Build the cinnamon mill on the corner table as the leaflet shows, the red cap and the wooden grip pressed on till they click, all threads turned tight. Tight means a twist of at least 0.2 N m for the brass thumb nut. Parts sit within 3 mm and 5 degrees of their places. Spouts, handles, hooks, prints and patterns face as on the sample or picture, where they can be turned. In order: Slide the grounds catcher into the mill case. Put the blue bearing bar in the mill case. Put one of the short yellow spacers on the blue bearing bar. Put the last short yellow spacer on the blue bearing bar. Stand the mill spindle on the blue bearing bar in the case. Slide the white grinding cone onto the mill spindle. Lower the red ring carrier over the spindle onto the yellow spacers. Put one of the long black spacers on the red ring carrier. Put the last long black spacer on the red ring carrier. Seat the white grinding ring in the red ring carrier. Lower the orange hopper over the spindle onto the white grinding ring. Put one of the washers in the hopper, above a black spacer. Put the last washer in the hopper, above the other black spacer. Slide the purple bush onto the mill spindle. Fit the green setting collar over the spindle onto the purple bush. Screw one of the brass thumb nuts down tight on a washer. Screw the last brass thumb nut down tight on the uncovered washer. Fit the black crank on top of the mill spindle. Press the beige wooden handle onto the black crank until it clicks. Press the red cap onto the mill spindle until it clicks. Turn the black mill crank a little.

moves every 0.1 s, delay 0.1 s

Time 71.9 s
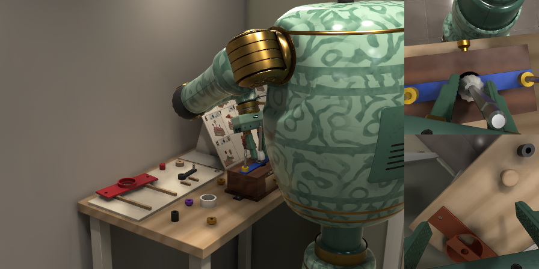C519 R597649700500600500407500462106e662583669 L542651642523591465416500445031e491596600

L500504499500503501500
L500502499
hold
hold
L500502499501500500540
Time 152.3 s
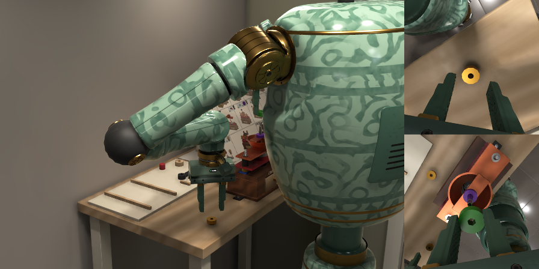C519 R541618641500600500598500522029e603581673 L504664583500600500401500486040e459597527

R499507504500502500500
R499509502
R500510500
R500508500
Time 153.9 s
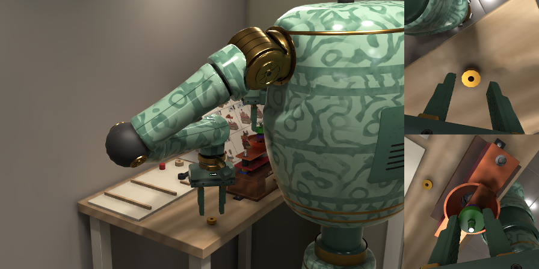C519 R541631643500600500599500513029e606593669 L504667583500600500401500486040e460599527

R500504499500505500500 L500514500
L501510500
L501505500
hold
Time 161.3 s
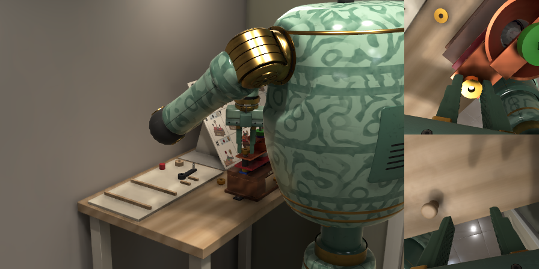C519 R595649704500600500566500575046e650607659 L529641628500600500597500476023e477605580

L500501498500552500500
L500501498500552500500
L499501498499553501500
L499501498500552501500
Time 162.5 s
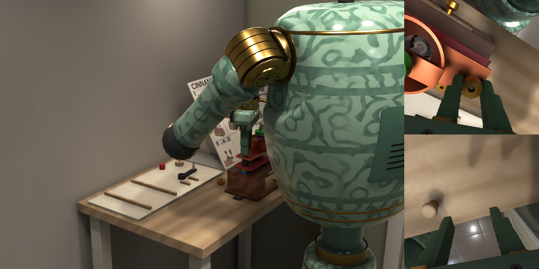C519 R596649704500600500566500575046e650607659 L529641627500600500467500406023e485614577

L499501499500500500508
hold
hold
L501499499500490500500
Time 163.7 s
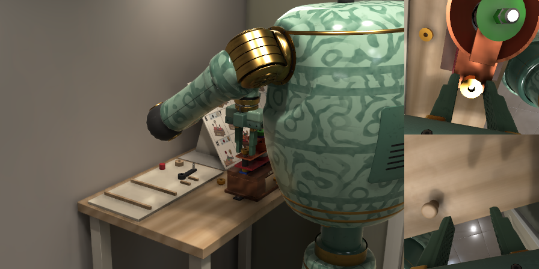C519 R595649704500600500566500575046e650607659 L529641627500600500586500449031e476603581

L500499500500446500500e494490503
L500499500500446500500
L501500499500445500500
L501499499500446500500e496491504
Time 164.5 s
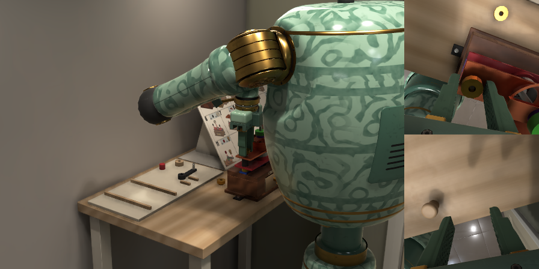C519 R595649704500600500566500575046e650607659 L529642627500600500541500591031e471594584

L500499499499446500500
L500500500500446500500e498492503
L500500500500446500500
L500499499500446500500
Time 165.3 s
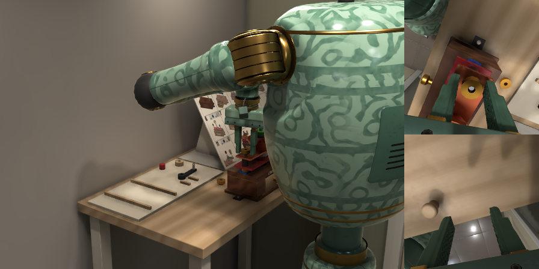C519 R595649704500600500566500575046e650607659 L529641627500600500405500532031e468586587

L500499500500446500500
L500499500500445500500
L500500499500445500500e498493502
L500499499500446500500
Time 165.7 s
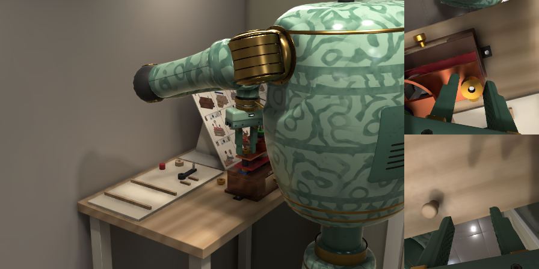C519 R595649704500600500566500575046e650607659 L529641627499600500413500450031e468582589

L500499499500446499500
L500499500500456499500
L500500500500478500500
hold
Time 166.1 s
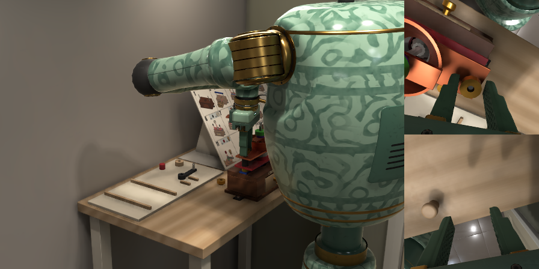C519 R595649704500600500566500575046e650607659 L529641627500600500466500406031e467578590

hold
hold
L500499499500500500469
hold
hold
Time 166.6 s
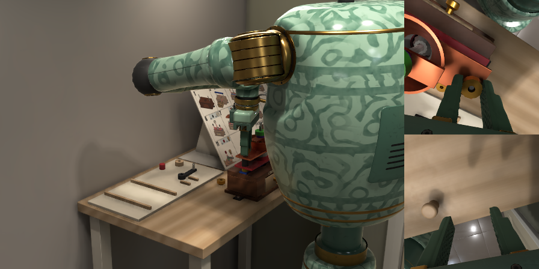C519 R595649704500600500566500575046e650607659 L529641627500600500467500406023e467578590

L500500499500504500500
L500500499500523500500e501507498
L500500499500544500500
L500500499500552500500
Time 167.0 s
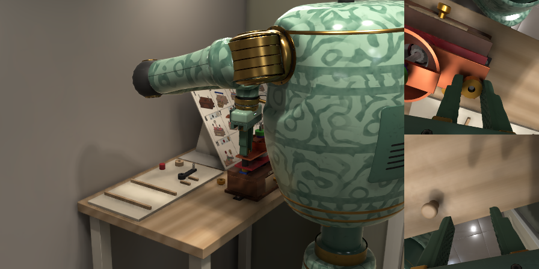C519 R595649704500600500566500575046e650607659 L529641627500600500445500416023e467579589

L500500499500554500500e502510497
L500500499500554500500
L500500499500553500500
L500500499500554500500e502510497
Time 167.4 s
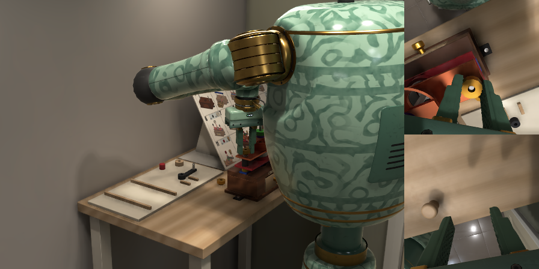C519 R595649704500600500566500575046e650607659 L529641627500600500401500484023e468583588

L500500499500554500500
L500500499500554500500
L501500499500554500500e503510497
L501500499500554500500
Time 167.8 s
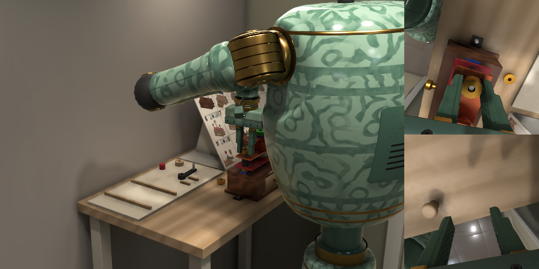C519 R595649704500600500566500575046e650607659 L529641627500600500428500570023e469588586

L501500499500554500500
L501500499500554500500e504510496
L501500499500554500500
L501500499500554500500
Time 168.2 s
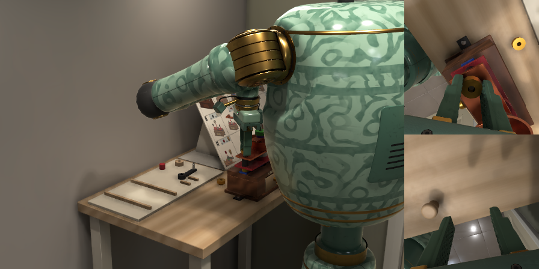C519 R595649704500600500566500575046e650607659 L529641628500600500493500600023e470591585

L501500499500553500500e504511496
L501500499500554500500
L501500499500554500500
L501500499500554500500e505512496
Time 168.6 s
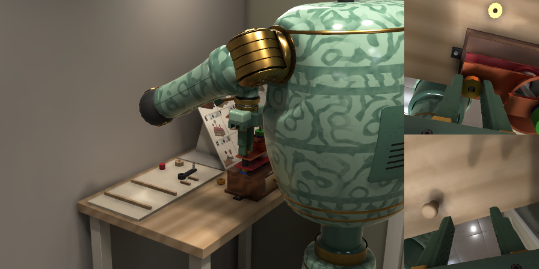C519 R595649704500600500566500575046e650607659 L529641628500600500569500573023e472595584

L501500499500554500500
L500500499500554500500
L500500499500554500500e506512495
L500500499500554500500
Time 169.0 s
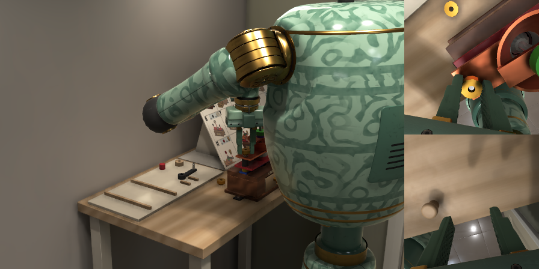C519 R595649704500600500566500575046e650607659 L529641628500600500600500498023e473599582

L500500499500554500500
L500500499500554500500e507512496
L500500499500554500500
L500500499500553500500e509512495
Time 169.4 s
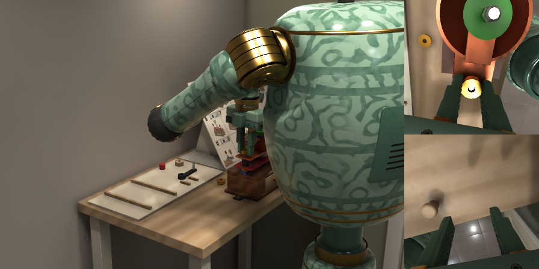C519 R595649704500600500566500575046e650607659 L529641628500600500566500425023e476604580

L500500499500552500500
L500500499500547500500
L500500499500541500500e508510496
L500500499499534500500e516517494
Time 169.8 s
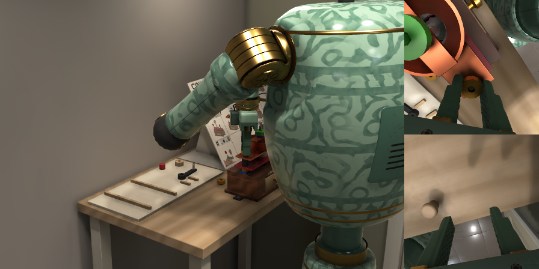C519 R595649704500600500566500575046e650607659 L529642628500600500497500400023e480609579

L500500499500519500500
L500500499500506500500
hold
hold
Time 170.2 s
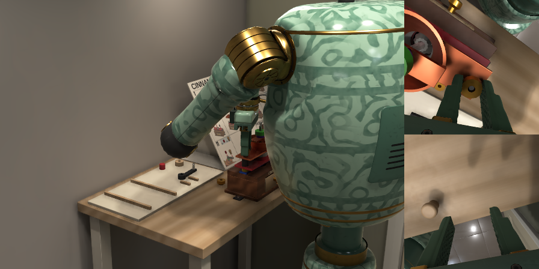C519 R595649704500600500566500575046e650607659 L529642628500600500472500404023e484613577

L500500499500499500510
L500500499500499500508
hold
L500500500500500500500
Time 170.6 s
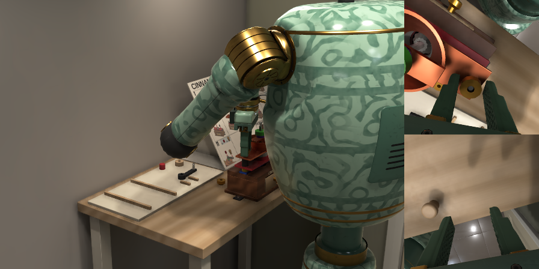C519 R595649704500600500566500575046e650607659 L529642627500600500473500404031e484613577

L500500500500495500500
L500499500500475500500
L500499499500455500500
L500500499500447500500
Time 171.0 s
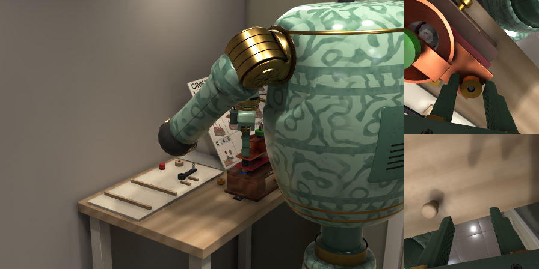C519 R595649704500600500566500575046e650607659 L529642627500600500499500400031e483612577

L500500500500445500500
L500499500500445500500
L500499500500446500500e492489504
L500499500500446500500
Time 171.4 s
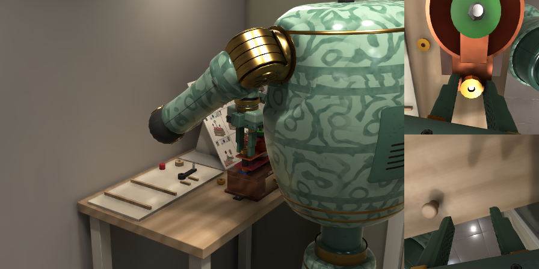C519 R595649704500600500566500575046e650607659 L529642627500600500574500432031e477605580

L500499499500446500500
L500500499500446500500e494491502
L501500500501446500500
L501499500500446500500
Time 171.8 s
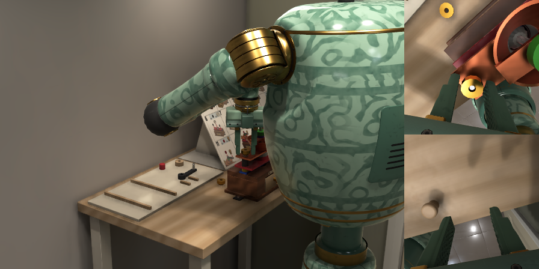C519 R595649704500600500566500575046e650607659 L529642627500600500600500509031e474600582

L500499499500446500500e495491504
L500500500500445500500
L500500500500445500500
L500499499500446500500e496491503
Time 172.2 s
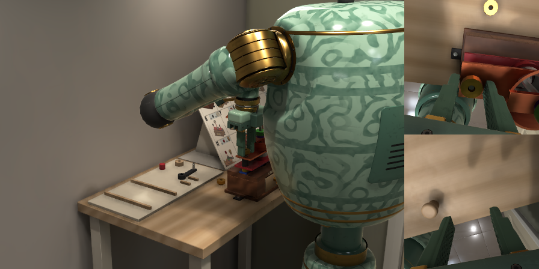C519 R595649704500600500566500575046e650607659 L529642628500600500560500580031e472596583

L500499499500446500500
L500500500500446500500
L500499500500446500500e497492503
L500499500500445500500
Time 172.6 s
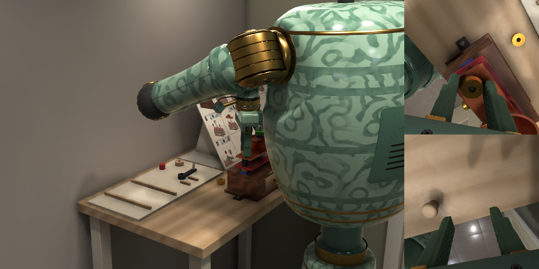C519 R595649704500600500566500575046e650607659 L529642627500600500481499598031e470591585

L500500499500446500500
L500499500500446499500e498492502
L501499499500446499500
L500499500500446500500
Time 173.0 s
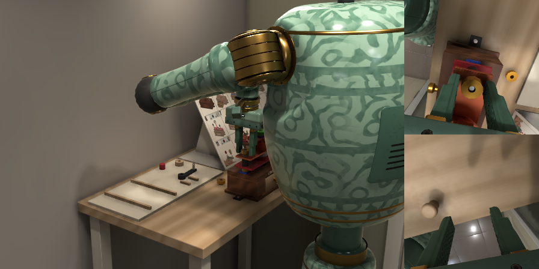C519 R595649704500600500566500575046e650607659 L529642627500600500414500551031e469588586

L500500500499445500500e498492503
L501500500500445500500
L501500499500446500500
L500499499500446500500e498492502
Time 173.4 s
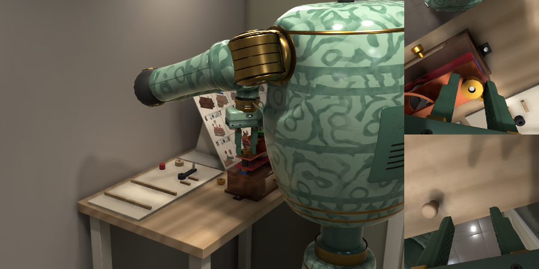C519 R595649704500600500566500575046e650607659 L529642627500600500405500470031e468584588

L500499499500446500500
L500499500500446500500
L500500500500451500500e499494502
L500500500500471500500
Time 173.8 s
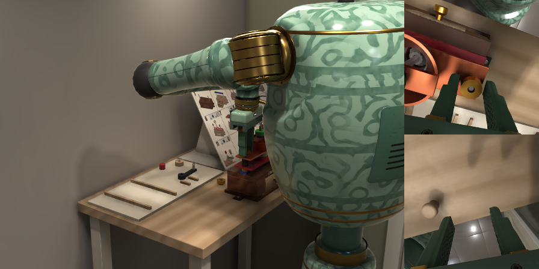C519 R595649704500600500566500575046e650607659 L529642627500600500457500410031e468579589

hold
hold
L500499499500500500469
hold
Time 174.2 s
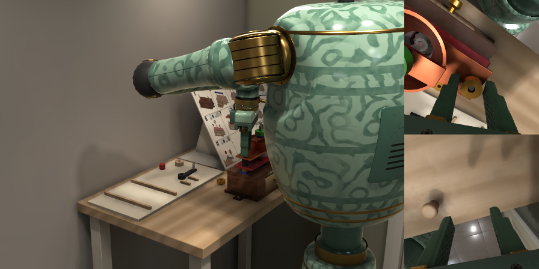C519 R595649704500600500566500575046e650607659 L529642627500600500473500404029e468579590

hold
hold
L500499499500504499500
L500499499500524499500
L500499499500544500500
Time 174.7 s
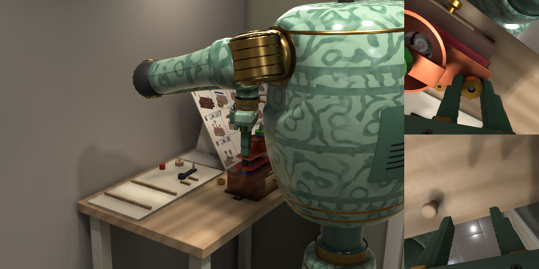C519 R595649704500600500566500575046e650607659 L529642627500600500471500404023e467579589

L500499499500553500500e501509497
L500499500500554500500
L500499500500554500500
L500499500500555500500
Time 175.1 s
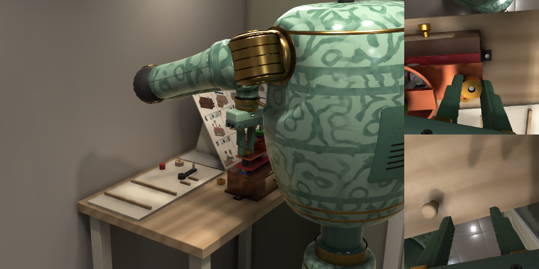C519 R595649704500600500566500575046e650607659 L529642627500600500413500450023e468582588

L500499500500554499500e502511495
L500499500500554499500
L500499500501554500500
L500499500501554500500
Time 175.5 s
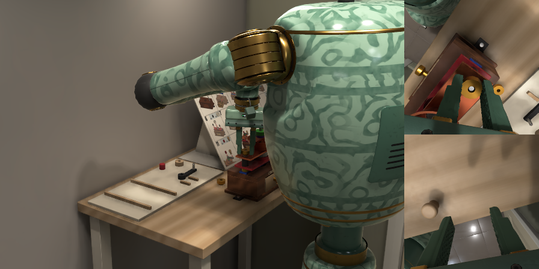C519 R595649704500600500566500575046e650607659 L529642627500600499405500531023e469586587

L501499500500555499500e502511496
L501499499500555500500
L501499499500554500500
L501499499500554499500e503510496
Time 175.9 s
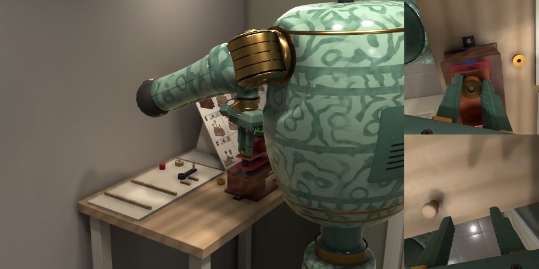C519 R595649704500600500566500575046e650607659 L529642627500600500460500591023e470590586

L501499499500554499500
L501499499500554500500e504511496
L501499499500555500500
L501499499500555500500
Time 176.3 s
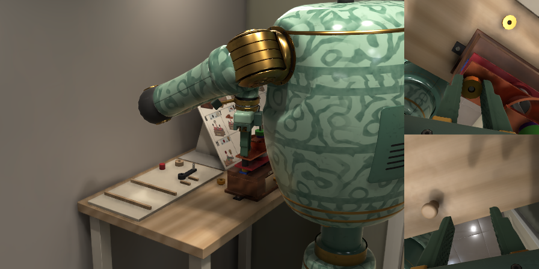C519 R595649704500600500566500575046e650607659 L529642628500600500540500591023e471595584

L501499499500554500500e505510496
L500499499500554500500
L500499499500555500500
L500499499500555500500e506511496
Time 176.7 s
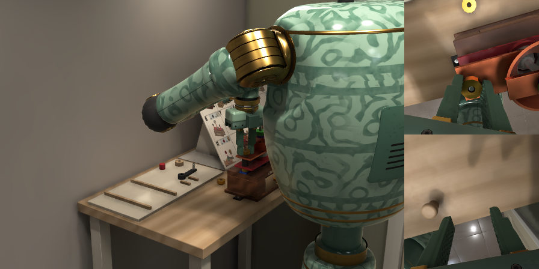C519 R595649704500600500566500575046e650607659 L529642628500600500595500531023e473599582

L500499499500554500500
L500499499500554500500e507511496
L500499499500554500500
L500499499500554500500e508511496
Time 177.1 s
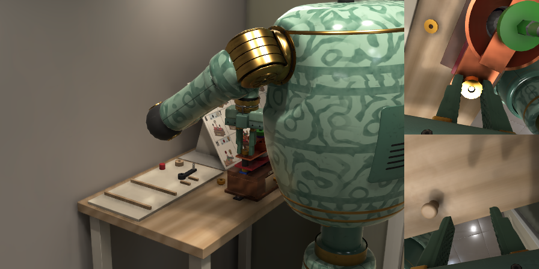C519 R595649704500600500566500575046e650607659 L529642628500600500586500450023e476604580

L500500499500554500500
L500500499500553500500e509511496
L499500499500547500500
L499500499500541500500e508509496
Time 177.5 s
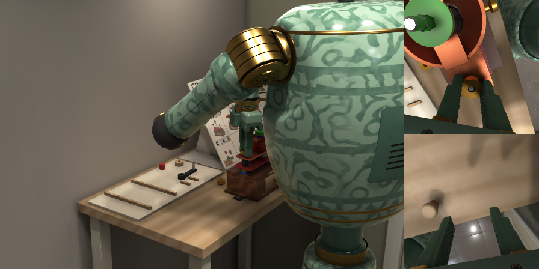C519 R595649704500600500566500575046e650607659 L529642628500600500522500402023e480609578

L499500499500534500500e515515494
L499500499500520500500e514513495
hold
hold
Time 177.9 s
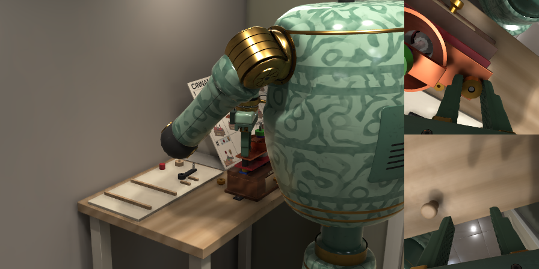C519 R596649704500600500566500575046e650607659 L529642628500600500473500404023e485614576

hold
L499500499500499500510
L499500499500499500508
hold
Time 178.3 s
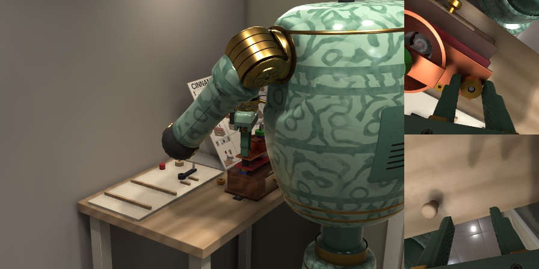C519 R595649704500600500566500575046e650607659 L529642627500600500472500404033e485614576

hold
L501499500500494500500
L501499500500474500500
L500500500500455500500
